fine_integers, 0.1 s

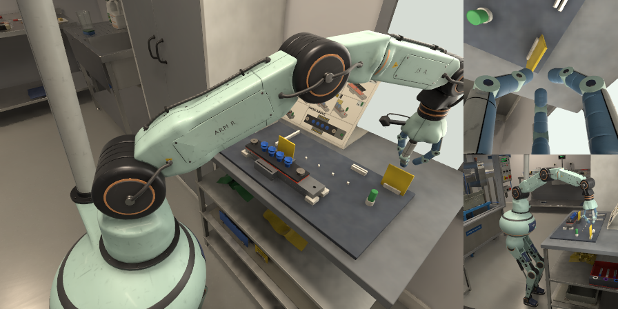R 637 -259 134, 11 1 -99, 99 0 11, 23, tips 0 -20 147, 17 9 147, -17 10 147. Base. Camera -92 -391 597, 48 62 -62, 78 -62 -2
63669,-25851,13380,21738,21644,1250,2315,0,-1979,14699,1698,941,14661,-1680,994,14668,0,0,0

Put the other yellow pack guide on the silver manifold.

63473,-25820,12780,21730,21635,1246,2329,0,-1986,14698,1713,939,14657,-1648,922,14612,0,-1,0
